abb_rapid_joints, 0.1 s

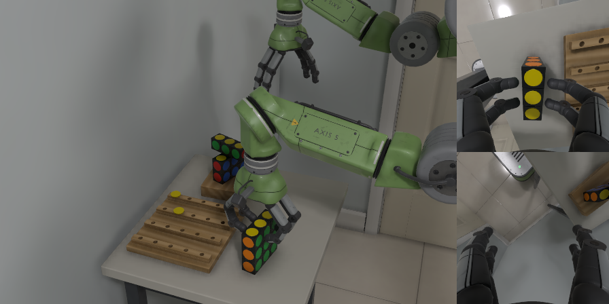R joints 9 -26 86 54 116 153 58, 460 -260 967, 0 0 -100, 65 76 0, 126, tips 18 -74 147, 18 74 147, -18 74 147, -18 -74 147. L joints -5 -43 75 68 44 -125 -145, 391 173 848, 0 0 -100, 97 -23 0, 40, tips 18 28 131, 18 -28 130, -18 -28 131, -18 28 130. Torso joints 741. Base. Camera 156 949 1518, 31 -80 -52, -94 -35 -2
T_ROB_R: MoveAbsJ [9.4,-25.8,86.2,54.3,116.0,152.6,57.5], vmax, fine, tool0;
T_ROB_R: g_MoveTo 126.1;
T_ROB_R: Set_thumb [18.4,-73.8,146.7];
T_ROB_R: Set_index [18.4,73.7,146.7];
T_ROB_R: Set_middle [-18.4,73.7,146.7];
T_ROB_R: Set_ring [-18.4,-73.7,146.7];
T_ROB_L: MoveAbsJ [-4.5,-42.8,74.9,68.3,44.1,-125.3,-144.5], vmax, fine, tool0;
T_ROB_L: g_MoveTo 40.4;
T_ROB_L: Set_thumb [18.2,28.2,130.7];
T_ROB_L: Set_index [18.4,-28.2,130.3];
T_ROB_L: Set_middle [-18.4,-28.1,130.6];
T_ROB_L: Set_ring [-18.4,27.6,130.3];
Set_torso [740.6];
Set_base [0.0,0.0,0.0];

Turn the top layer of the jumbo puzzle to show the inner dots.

T_ROB_R: MoveAbsJ [9.3,-25.7,86.2,54.3,116.0,152.6,57.5], vmax, fine, tool0;
T_ROB_R: Set_middle [-18.4,73.6,146.7];
T_ROB_L: g_MoveTo 28.6;
T_ROB_L: Set_thumb [18.2,20.2,130.7];
T_ROB_L: Set_index [18.4,-20.3,130.3];
T_ROB_L: Set_middle [-18.4,-20.1,130.6];
T_ROB_L: Set_ring [-18.4,22.6,130.3];
